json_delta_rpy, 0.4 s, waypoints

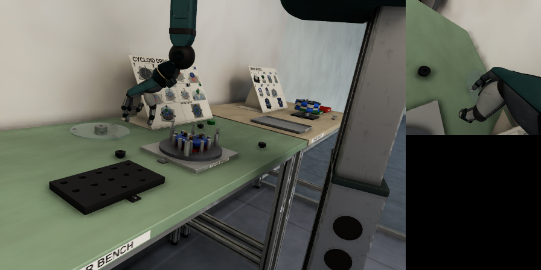R 524 107 83, 6 -9 -99, 94 33 2, 37, tips 15 11 124, 15 82 126, 7 44 74. Base. Camera 16 809 297, 36 -89 -27, -91 -41 12

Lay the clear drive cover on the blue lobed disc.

{"arm": {"position": {"x": 156.9, "y": -22.1, "z": -23.8}, "rotation": {"roll": -4.3, "pitch": -1.8, "yaw": 1.3}, "thumb": {"thumb_x": 0.2, "thumb_y": 0.5, "thumb_z": 0.0}, "index": {"index_x": -0.2, "index_y": 0.3, "index_z": 0.0}, "middle": {"middle_x": 0.0, "middle_y": 0.0, "middle_z": 0.1}}, "base": {"forward": 0.2, "left": 0.0, "turn_left": 0.0}}
